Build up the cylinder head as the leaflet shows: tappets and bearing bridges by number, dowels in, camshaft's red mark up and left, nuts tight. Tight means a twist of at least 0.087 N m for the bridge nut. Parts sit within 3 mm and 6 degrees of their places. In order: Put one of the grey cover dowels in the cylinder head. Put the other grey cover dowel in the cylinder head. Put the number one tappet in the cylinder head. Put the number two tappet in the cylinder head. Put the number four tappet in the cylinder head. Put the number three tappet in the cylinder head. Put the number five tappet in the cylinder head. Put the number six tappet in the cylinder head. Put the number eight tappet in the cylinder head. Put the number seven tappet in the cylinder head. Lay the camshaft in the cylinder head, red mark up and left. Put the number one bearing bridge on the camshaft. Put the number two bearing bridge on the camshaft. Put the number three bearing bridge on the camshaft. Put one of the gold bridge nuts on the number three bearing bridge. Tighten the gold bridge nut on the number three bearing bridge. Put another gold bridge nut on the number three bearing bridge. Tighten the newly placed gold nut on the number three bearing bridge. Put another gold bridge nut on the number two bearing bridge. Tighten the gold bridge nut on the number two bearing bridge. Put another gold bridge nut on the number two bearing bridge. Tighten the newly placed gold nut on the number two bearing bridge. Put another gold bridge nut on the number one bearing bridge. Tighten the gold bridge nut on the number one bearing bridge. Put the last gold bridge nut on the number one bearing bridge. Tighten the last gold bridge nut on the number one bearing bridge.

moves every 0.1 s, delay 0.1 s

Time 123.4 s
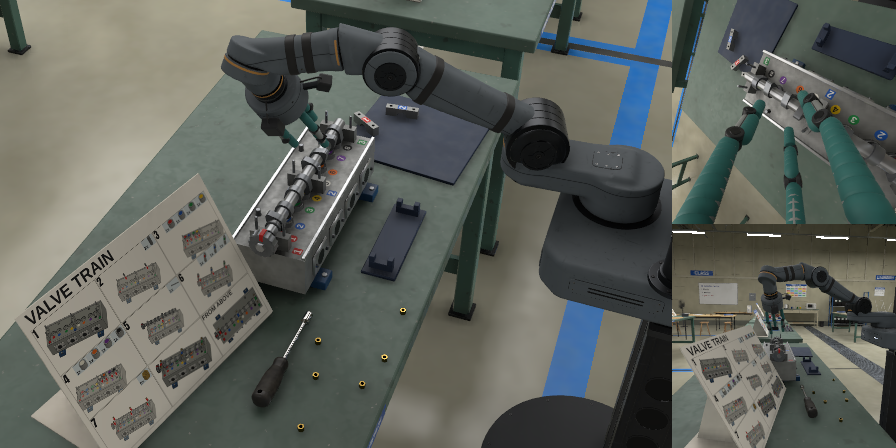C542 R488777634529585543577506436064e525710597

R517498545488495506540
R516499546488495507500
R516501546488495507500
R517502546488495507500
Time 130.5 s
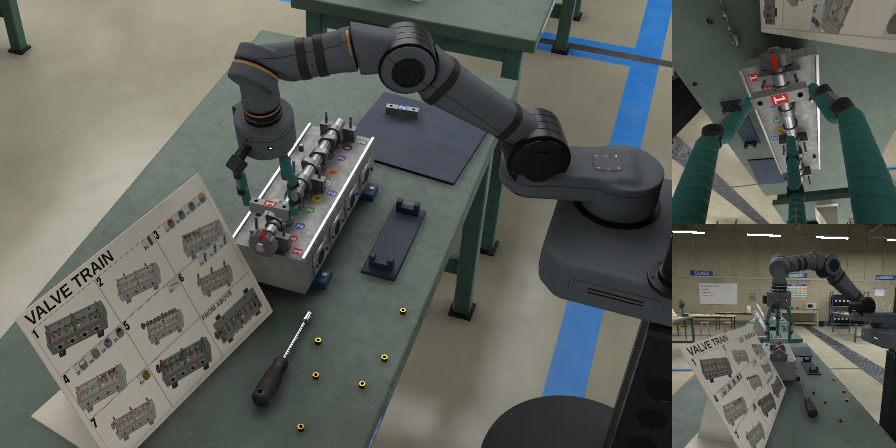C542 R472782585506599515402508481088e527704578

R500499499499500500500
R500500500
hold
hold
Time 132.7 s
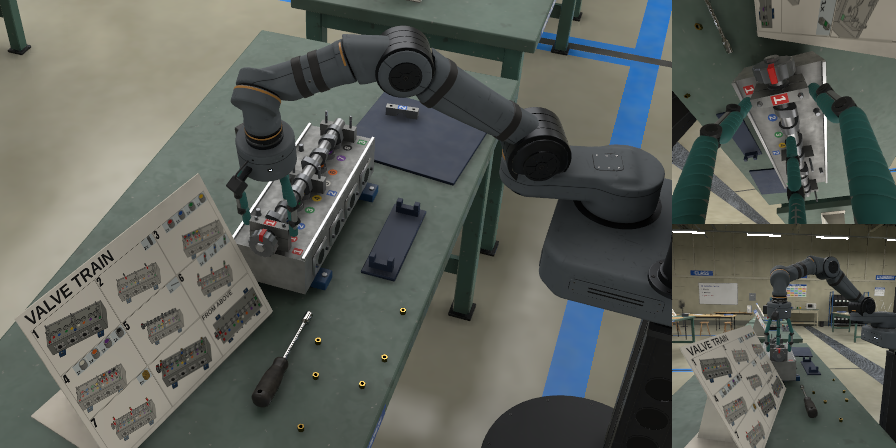C542 R472792585505599514402508482093e526706578

R500500500
hold
R501492503
R504476509
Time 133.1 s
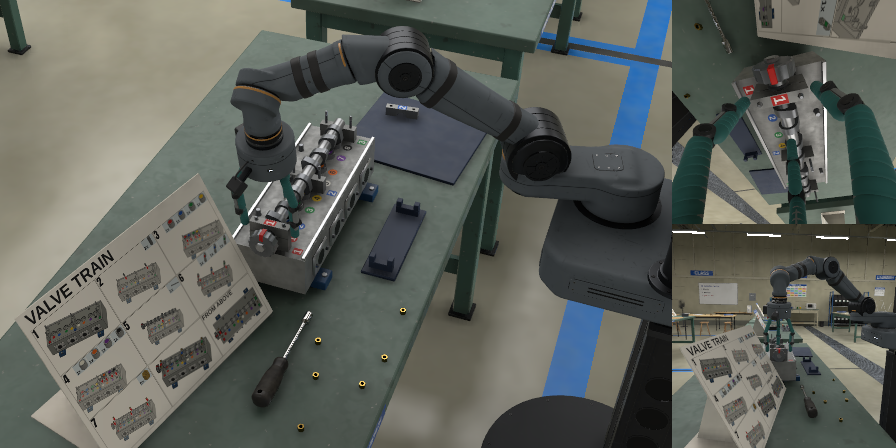C542 R472791585505599514402508482098e526705578

R510467520500500500506
R517470533
R521477542500499499500
R523484546
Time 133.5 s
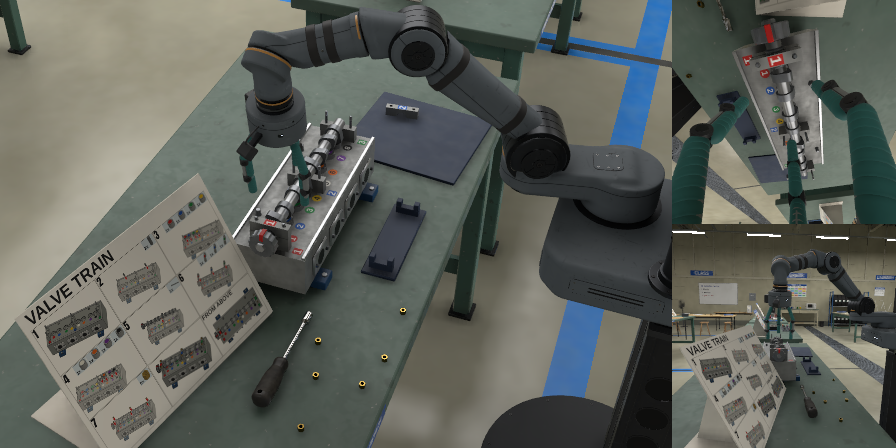C542 R478778599505599514402508481104e533697586

R524489547500499499500
R524492547
R524495548500499500500
R524498548
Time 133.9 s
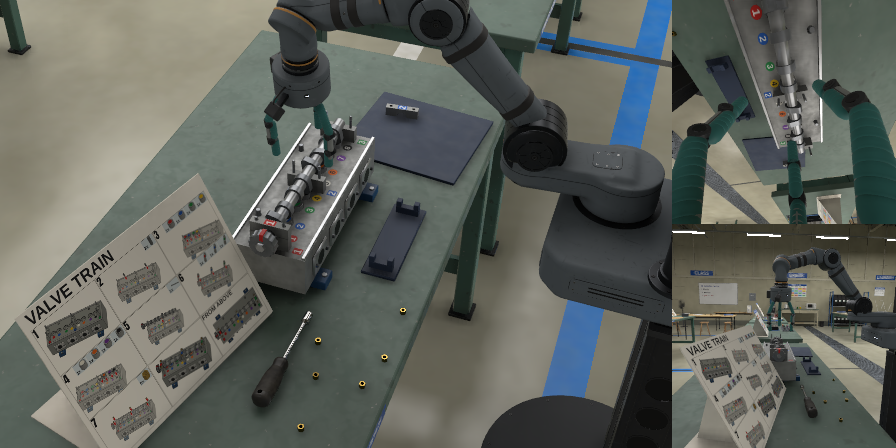C542 R489774620505599514402507479104e542691598

R524501548500499499500
R524502548
R524504548500499500500
R524506548
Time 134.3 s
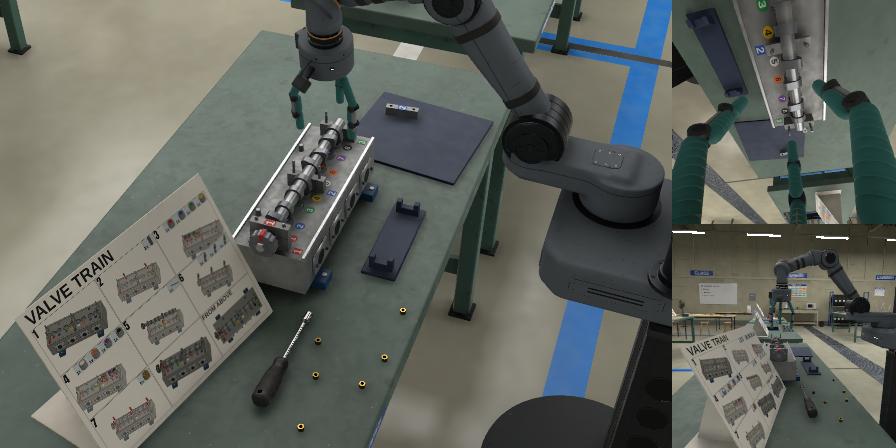C542 R498775639505599514403508478104e547689607

R524509548501499500500
R523512547
R522515545500499500500
R522517545
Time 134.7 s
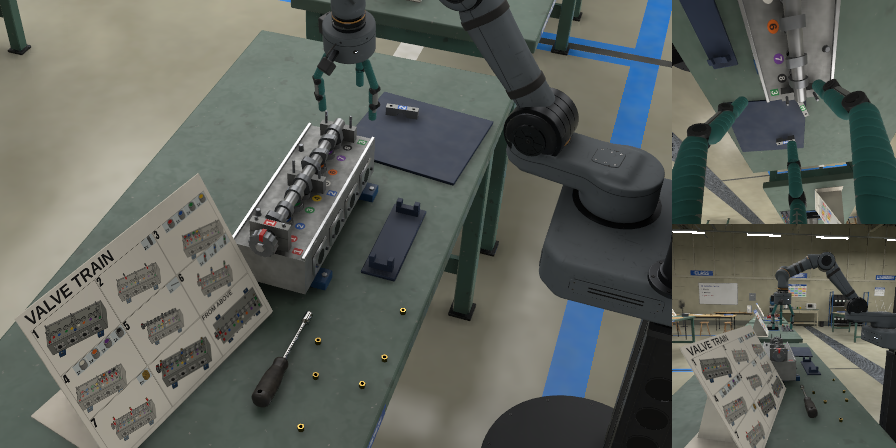C542 R509781663505599514403508476104e553690622

R522520545501499500500
R522522544501499500500
R522523543
R521523544
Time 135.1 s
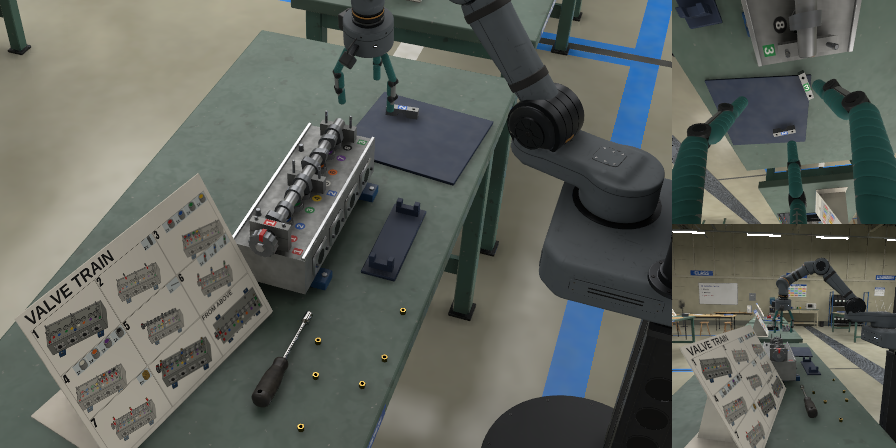C542 R517789680505599514404508475104e555694632

R521524544501499501500
R521524543
R521524543500499500500
R521524544500499500500
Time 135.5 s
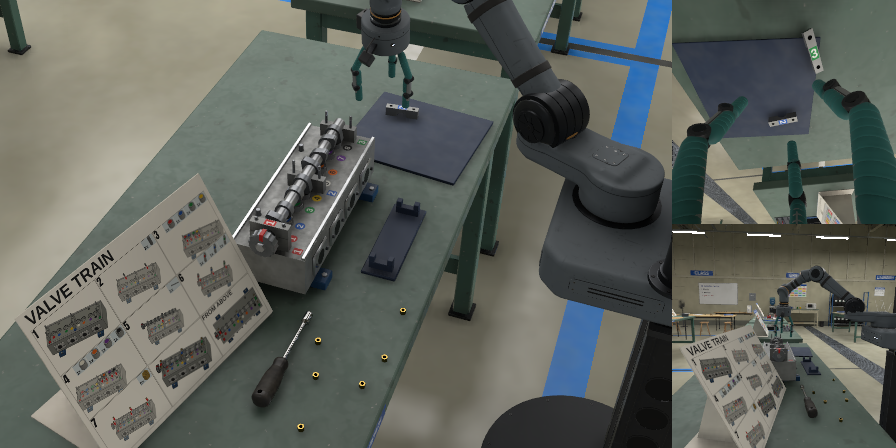C542 R527801702505599514404508474104e558705650

R521524543501499501500
R521523542501499501500
R517521536501499500500
R511521526501499500500
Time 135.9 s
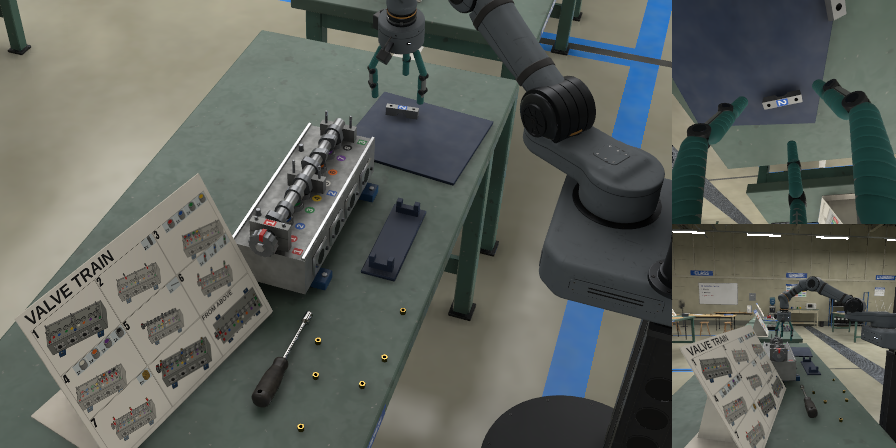C542 R536812720505599513404508472104e563718664

R505515515
R502506506
hold
R499499500
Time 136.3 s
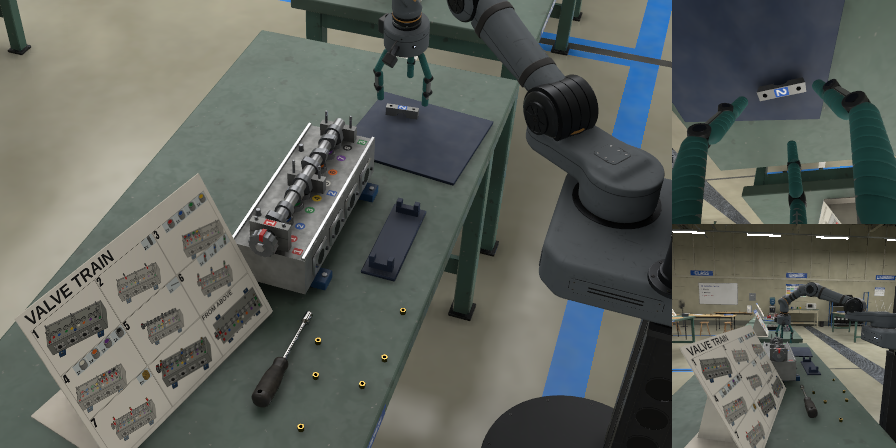C542 R538816724504599514404508472104e564722667

hold
hold
hold
R500508501
R501515503
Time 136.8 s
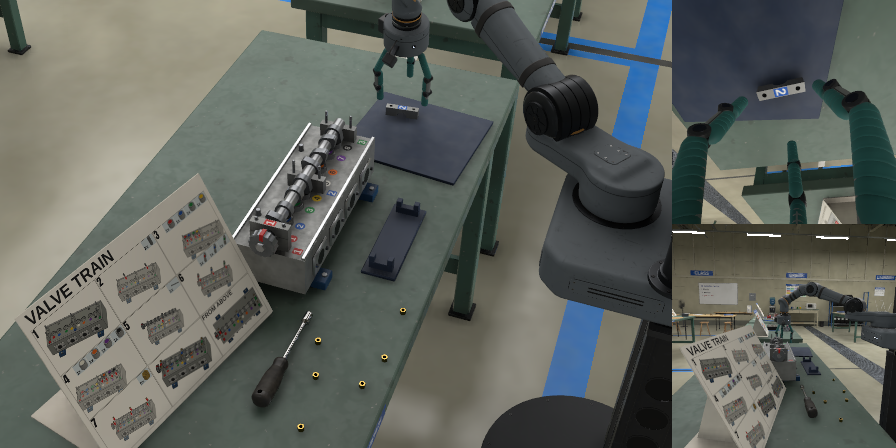C542 R537816724504599514404508472104e564723667

R501516503
R501513503
R501510502
R500508501
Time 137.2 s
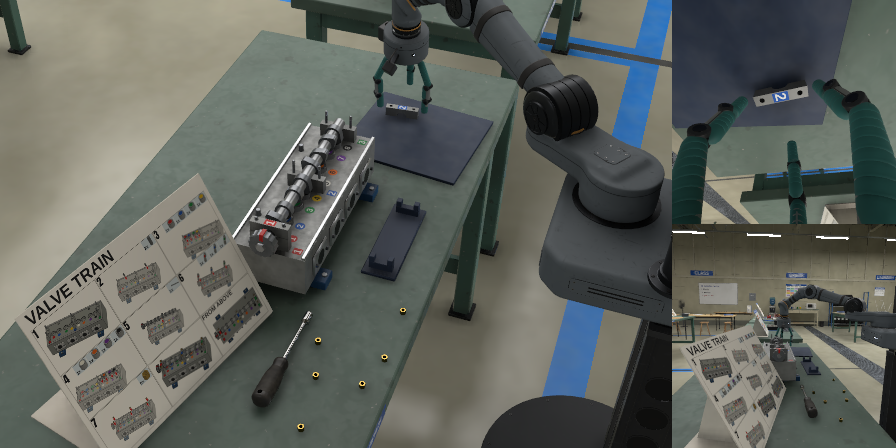C542 R538822725504599514404508472104e563727668

R500504501
hold
R500500500
R500500500500500500476
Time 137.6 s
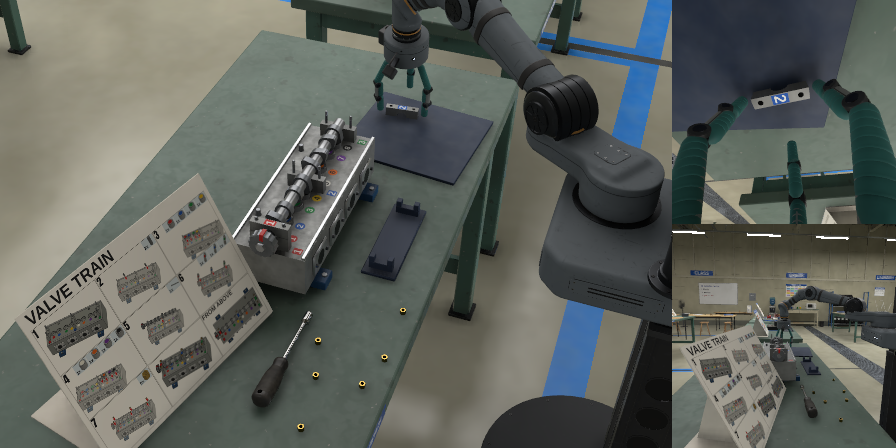C542 R538824726504599514404508472104e563728669

hold
hold
hold
hold
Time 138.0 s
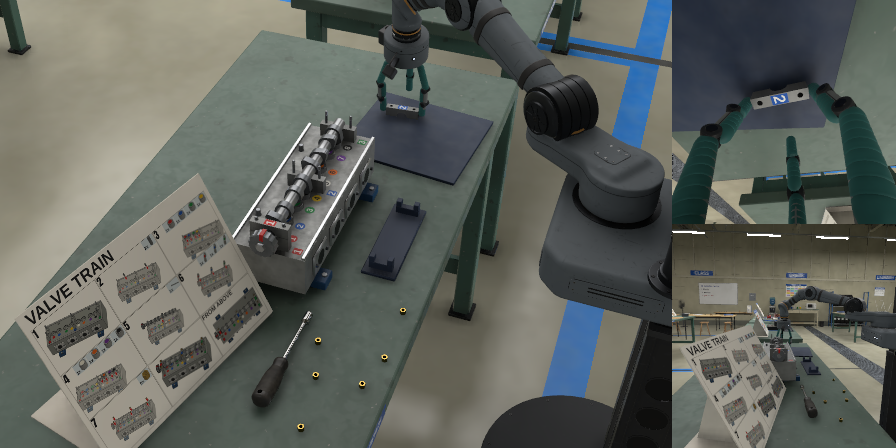C542 R538824726504599514404508472089e563728669

R500501500
hold
hold
hold
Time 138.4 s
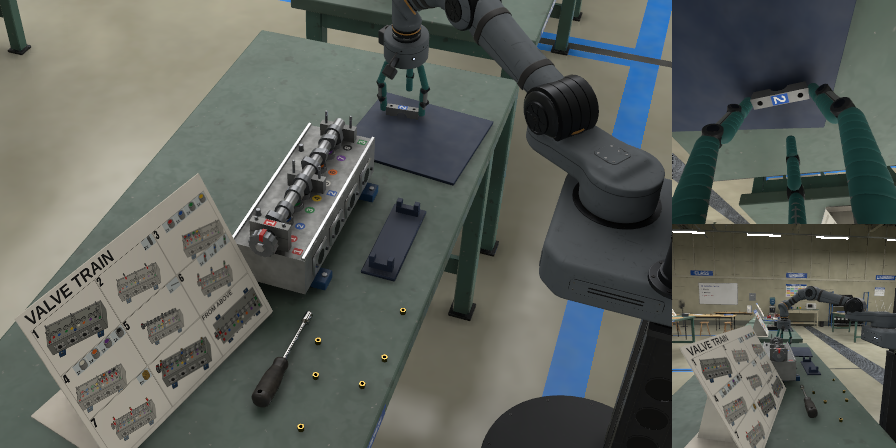C542 R538824726504599514404508472088e563728669

R500501500500500500490
hold
hold
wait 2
R497486494
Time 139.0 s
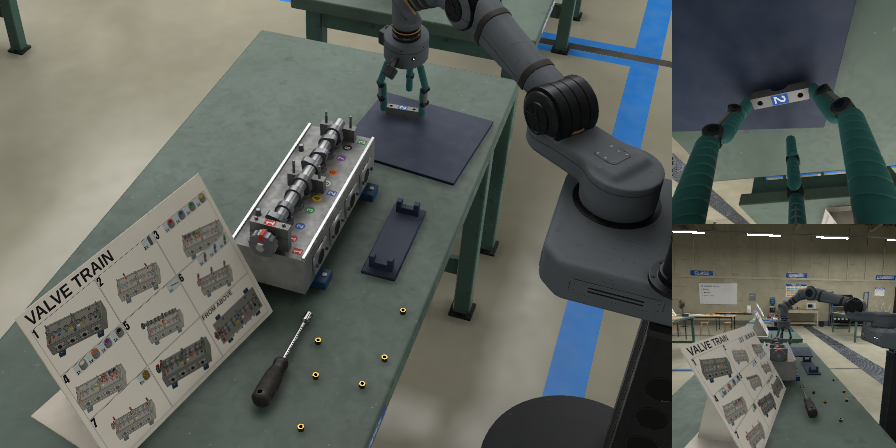C542 R538824726504599514404508472088e563728669

R493471486
R487464475501501500500
R484467467
R481468464499501499500
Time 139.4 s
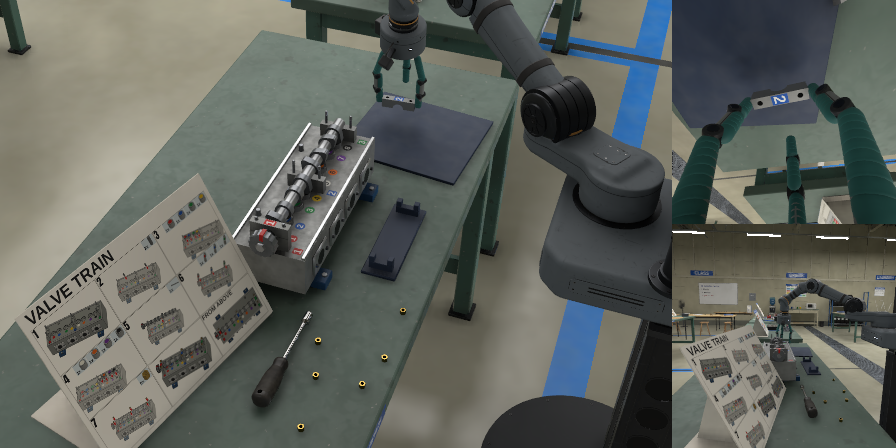C542 R533810716503599516404508473088e561714660

R480469464
R480469464499501500500
R480469464
R481469463499502499500
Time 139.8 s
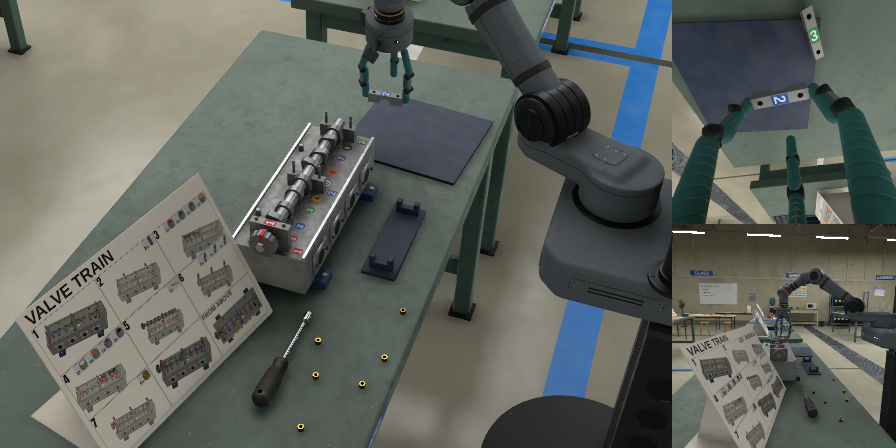C542 R526798702503599515404507474088e559705650

R480471463
R478473462
R478476460499501500500
R478479459500502500500
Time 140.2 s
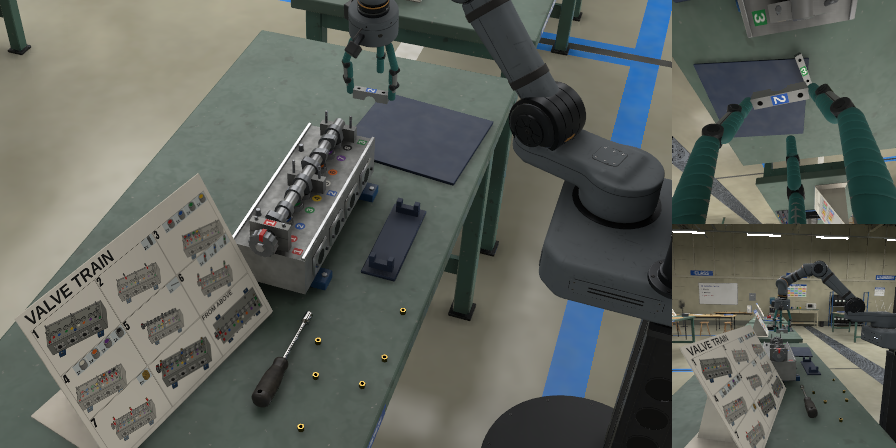C542 R516785683504599515403508476088e555695634

R477483458e493492476
R477488457499501499500e491495477
R477491457499502500500e488496476
R475495456
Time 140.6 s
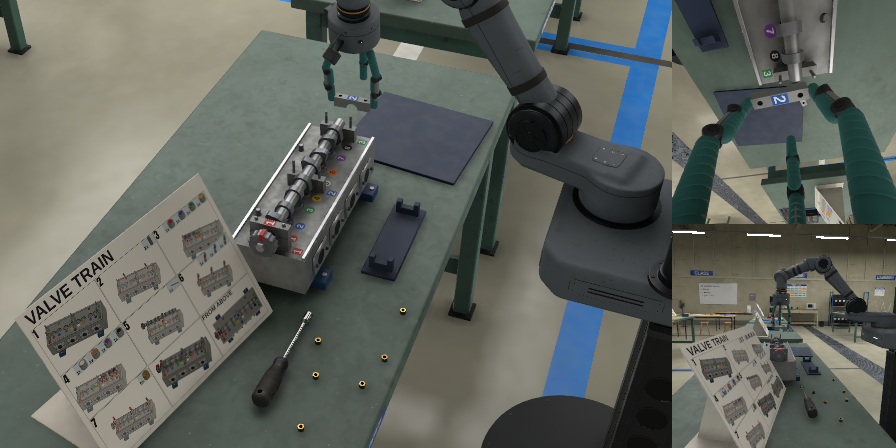C542 R506779664505599515403508479088e552692623

R475498455500501500500
R476501456
R476503456499501500500
R475504455499501500500
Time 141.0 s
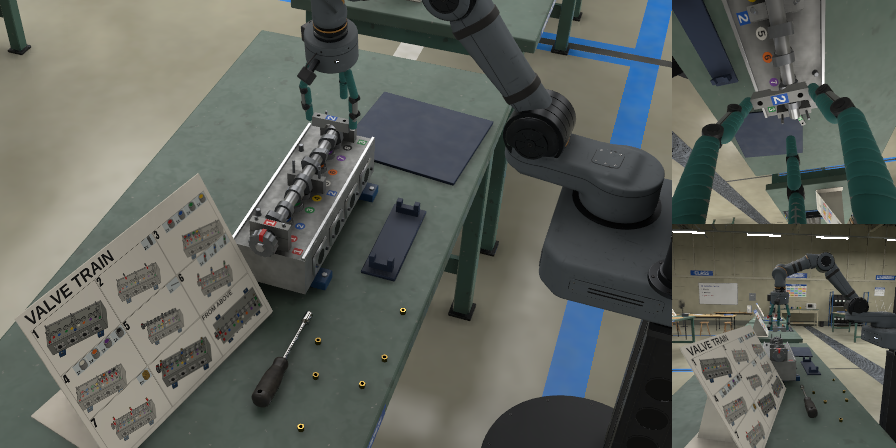C542 R496779644505599515402508480088e545692612

R476504457500501500500
R481506465500501500500
R487507475
R493504488
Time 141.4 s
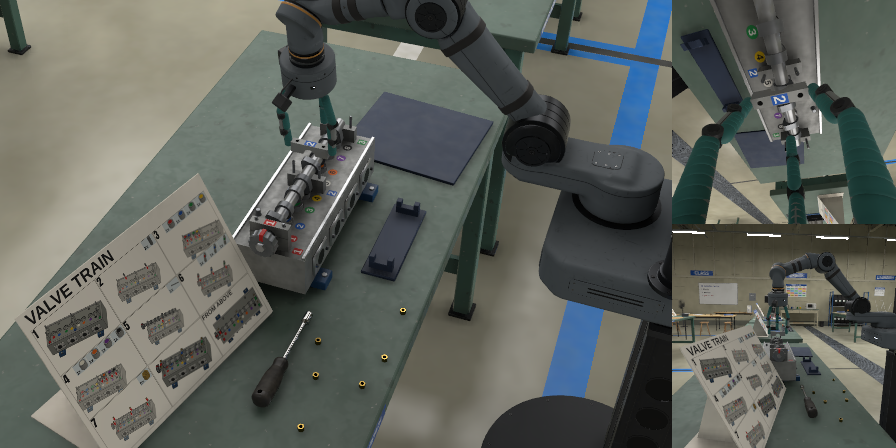C542 R488781629506599515402509482088e540694604

hold
hold
hold
hold
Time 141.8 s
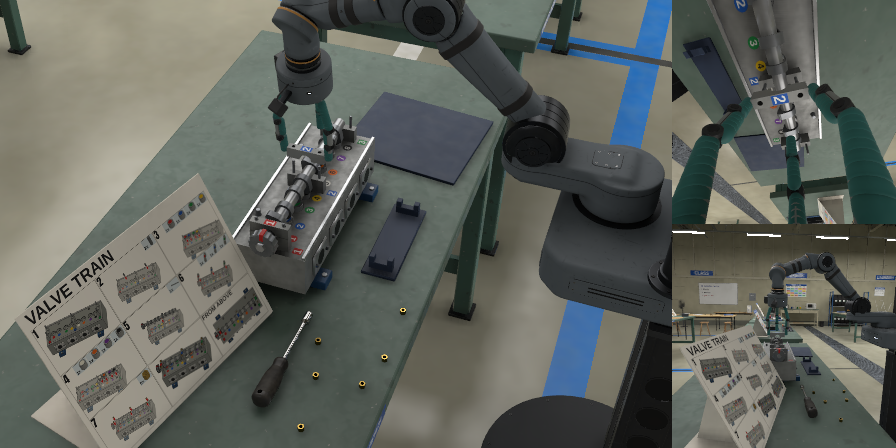C542 R487781627506599514402508482088e539695603

hold
R500505500
R500509500
R499508500499500501500
R500506500
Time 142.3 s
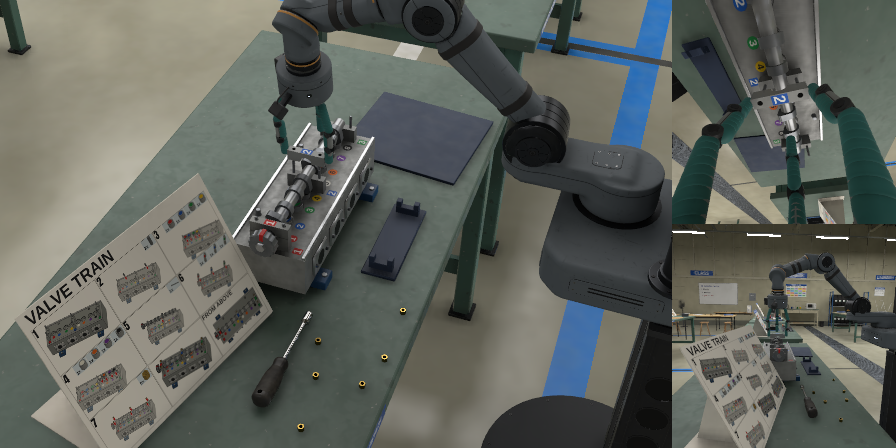C542 R487784627506599514402508482088e538695603

R501506500500500500500
R500507500
R499510500
R500512500
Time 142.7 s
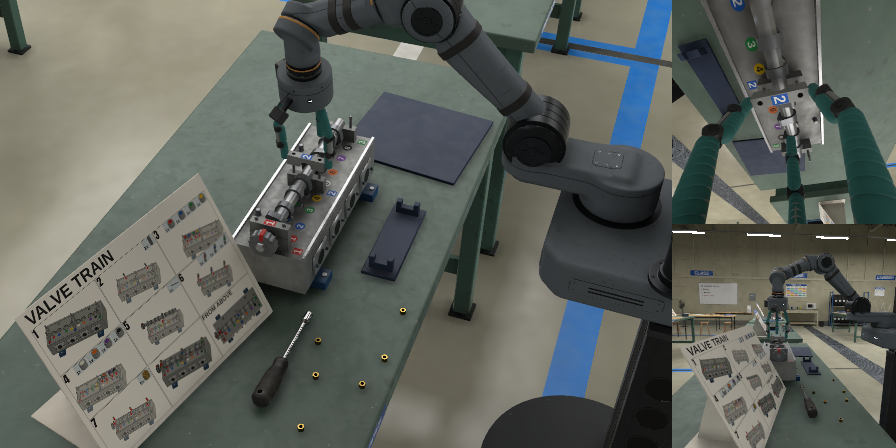C542 R487787627505599514402508482088e537696603

R500512500
R500510499
R500506499
hold
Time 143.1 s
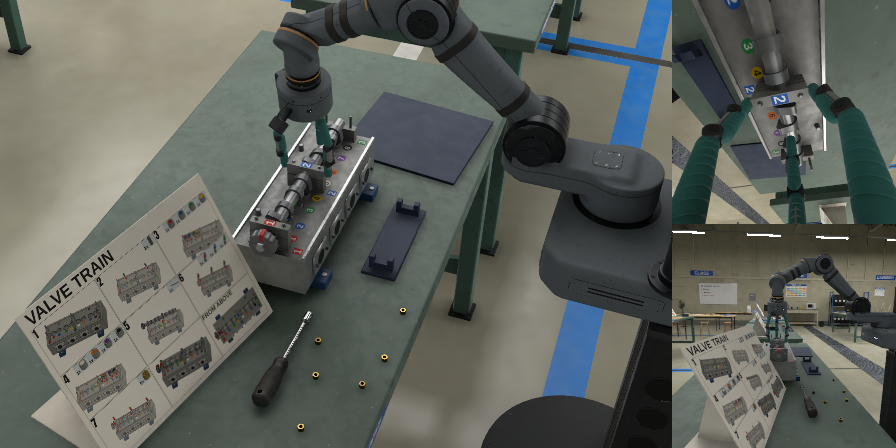C542 R487792627505599514402508482088e536697603

hold
R501502500500500500510
hold
hold
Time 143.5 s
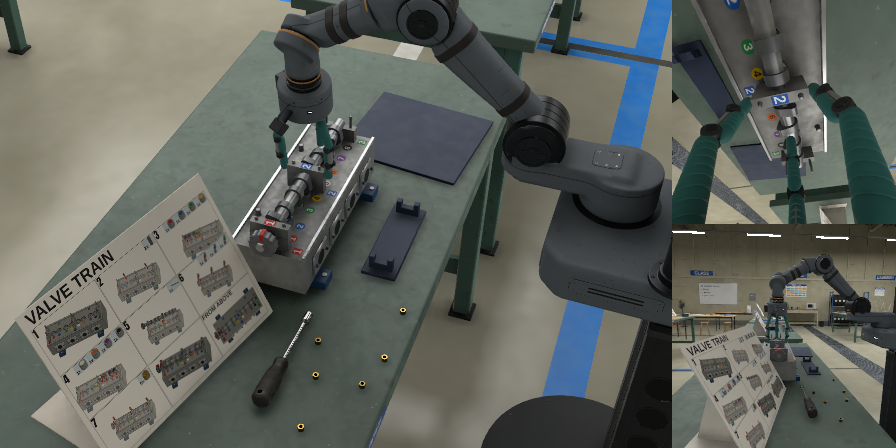C542 R487793627505599514402508482096e536697604

hold
R500490503500498500500
R501475507499494500500
R503471517498486499500
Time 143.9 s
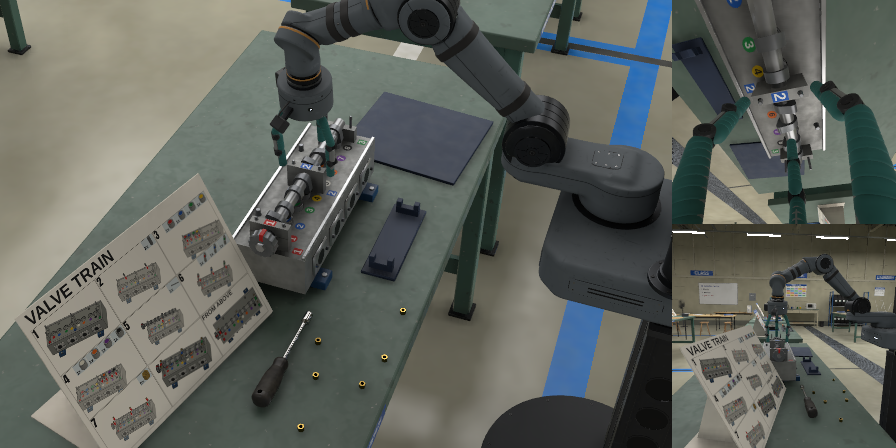C542 R487787628505599513403508477098e538696604

R507480531497475498500
R508492540496467497506
R508499542496465498500
R509500540497465499500
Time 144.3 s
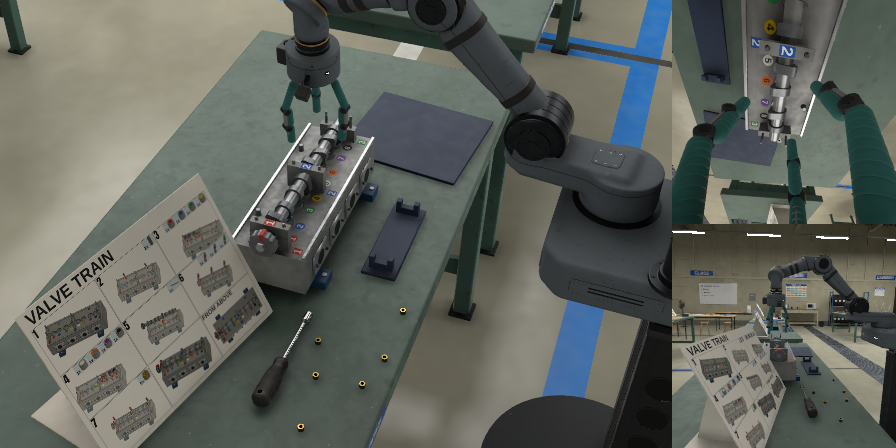C542 R490782644503599510423508437103e542696615

R509500540497465499500
R509500541497465499500
R509501542498465499500
R509500542498465500500
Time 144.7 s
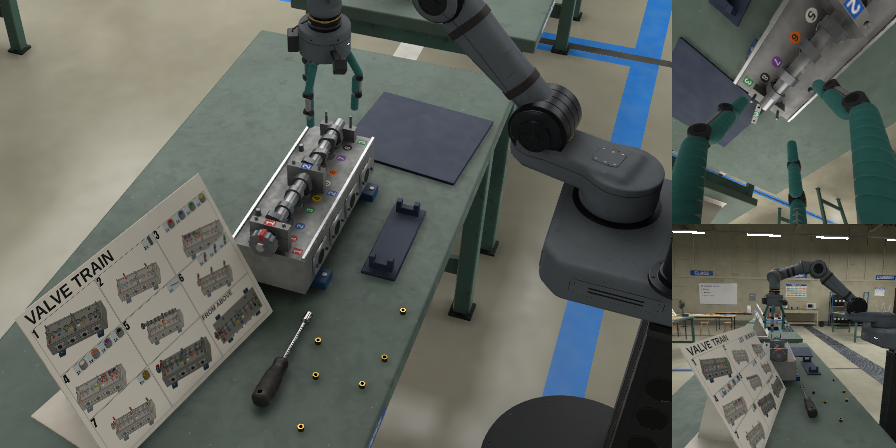C542 R494782662500600506467505406104e545700629

R508500541498465500500
R508506540499466501500
R507517538499468501500
R507529532499473501500
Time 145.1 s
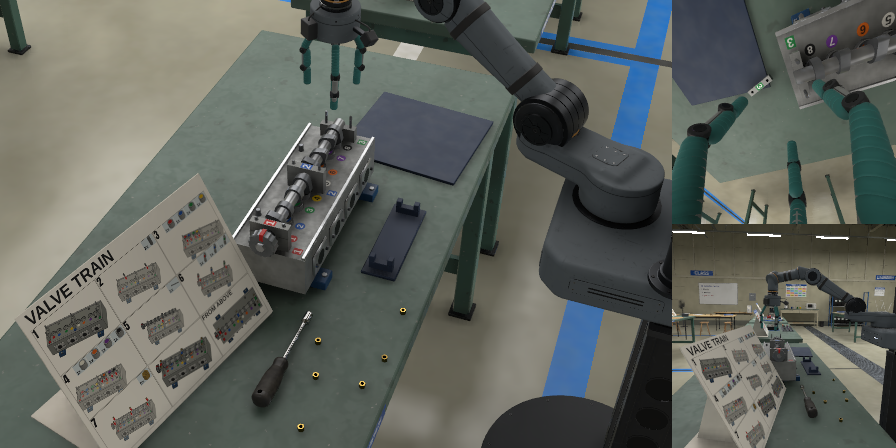C542 R497785680497600502519502402104e546710643

R505541524500480501500
R503548517500485501500
R501550513500489501500
R500546510501492501500
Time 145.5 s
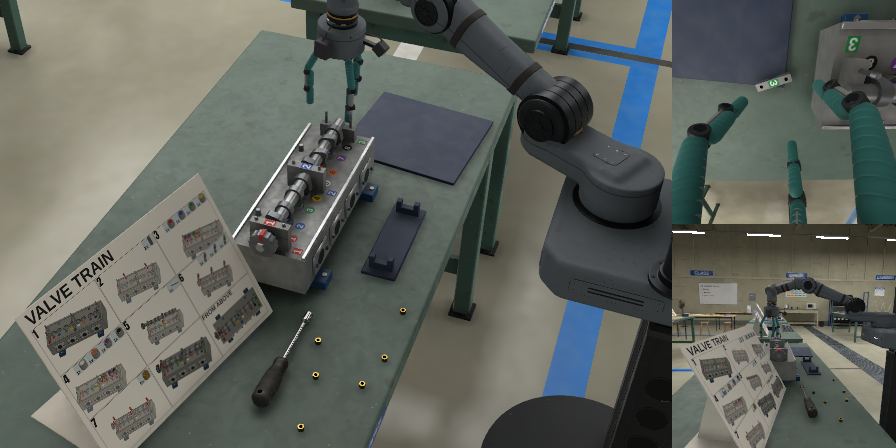C542 R499802688496600499541501409104e546719649

R500537506501495501500
R499523503
R499509501501499501500
hold
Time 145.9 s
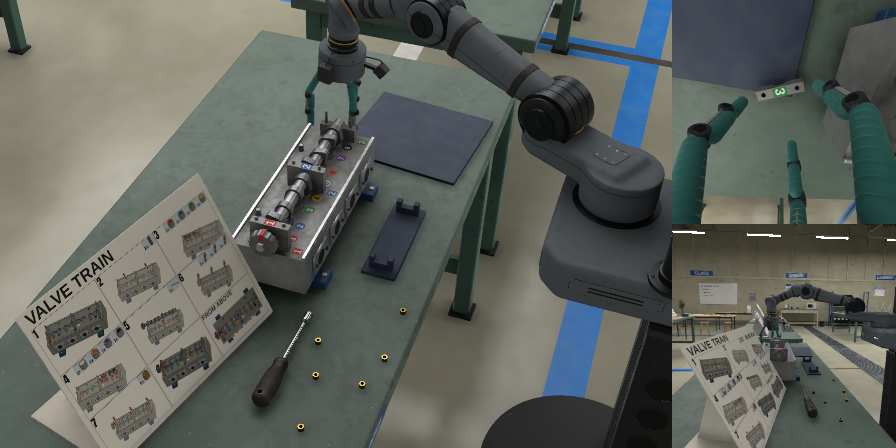C542 R499816690496600500547502412104e545727653

R500499500
hold
R499506500
R499516500
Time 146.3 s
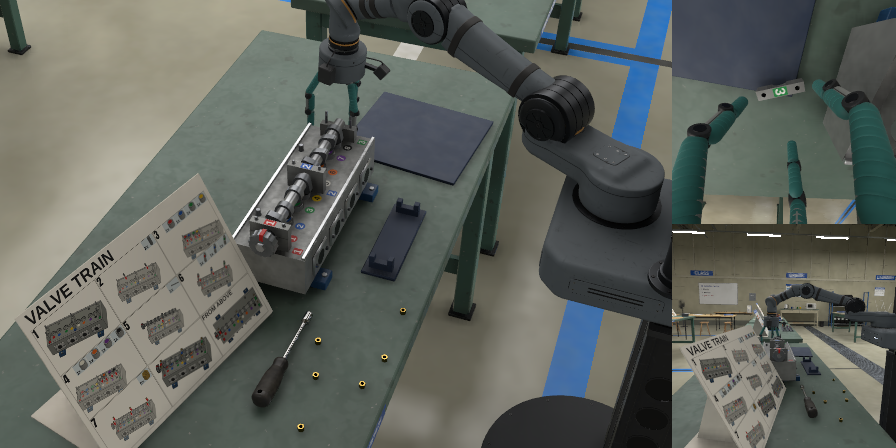C542 R499817690495600500547502412104e545727653

R498521501
R498517501
R499510500
hold
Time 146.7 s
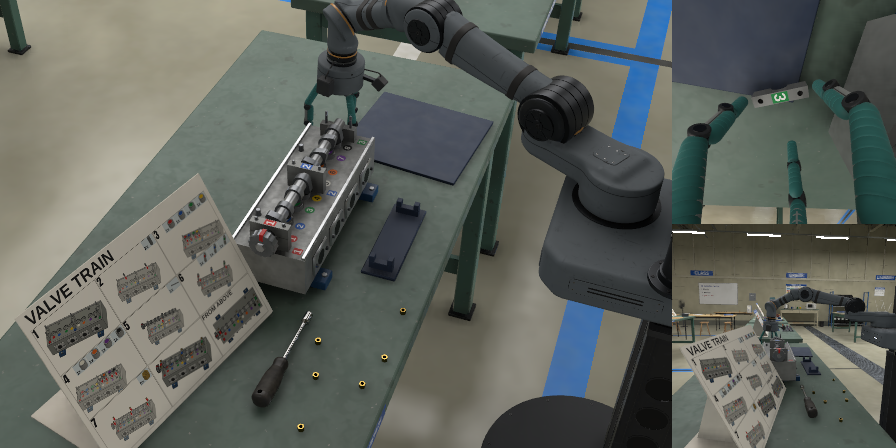C542 R498824690495600500547502412104e544731654

R500501500
hold
R500500501500500500476
hold
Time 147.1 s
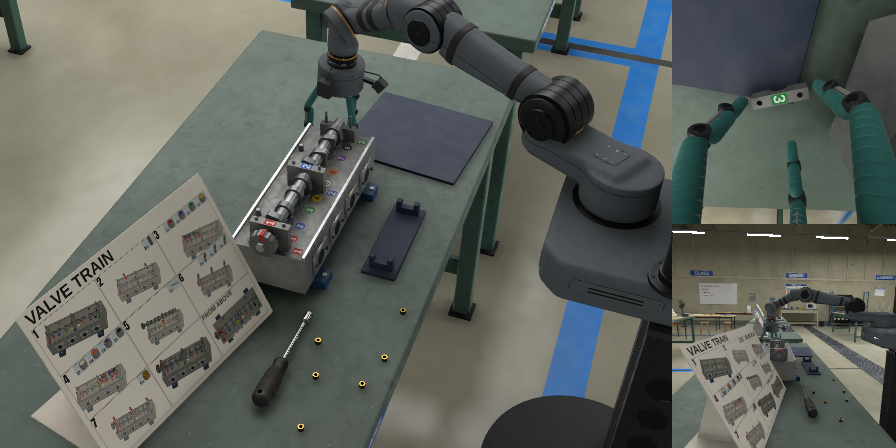C542 R498825690495600500547502412104e544732654

R500500500
hold
hold
hold
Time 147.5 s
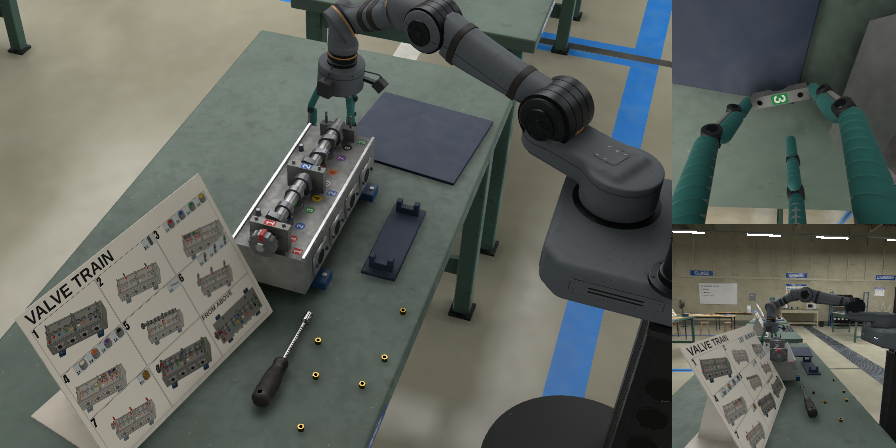C542 R498825690495600500547502412089e544732654

hold
hold
hold
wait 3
R501482500
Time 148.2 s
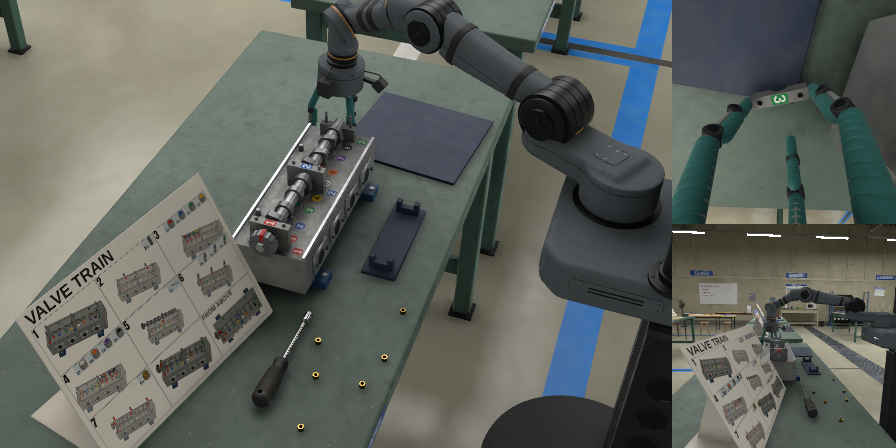C542 R498825690495600500547502412088e544732654

R502463500499501500500
R504450498499505500500
R504447495500510499500
R503450491499520498500
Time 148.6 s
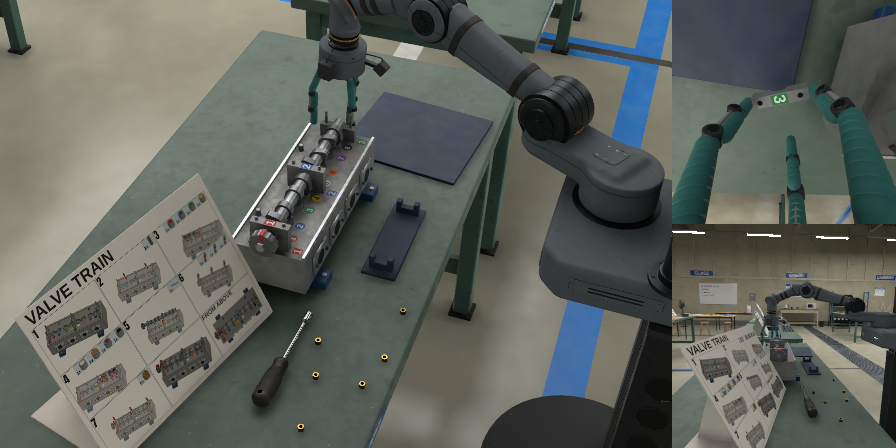C542 R499808690494600500543503410088e547720651

R502456488499529498500
R502465486499533499500
R502473486499535499500
R502478486499536499500
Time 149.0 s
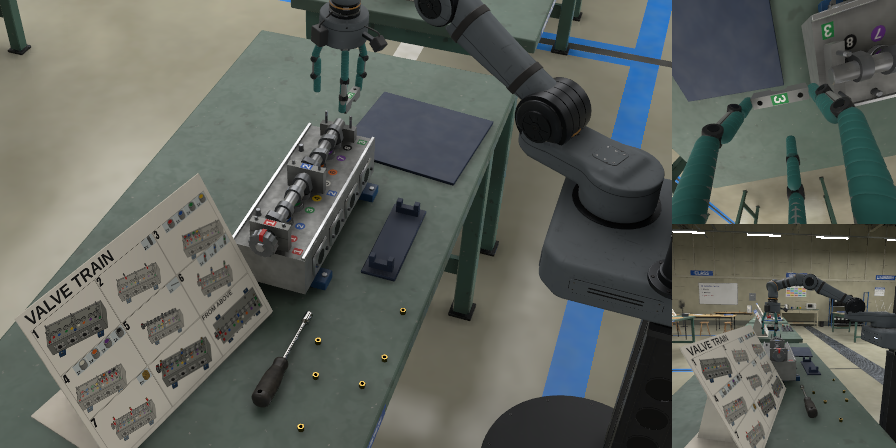C542 R500790685496600501499501400088e548711645

R501481486500536498500
R501484486500535498500
R501488485500535499500
R502493486500536500500
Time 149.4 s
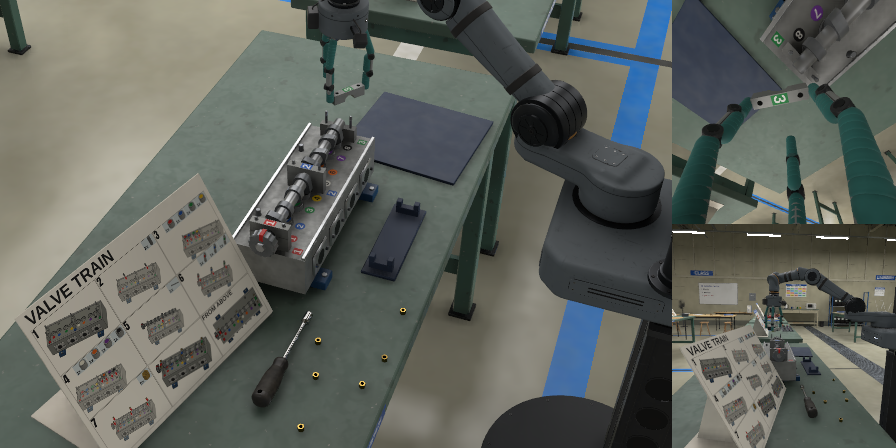C542 R501782679499600503447502415088e547705639

R502497487500536500500
R501499486501535499500
R501500486501534499500
R501503489501529500500
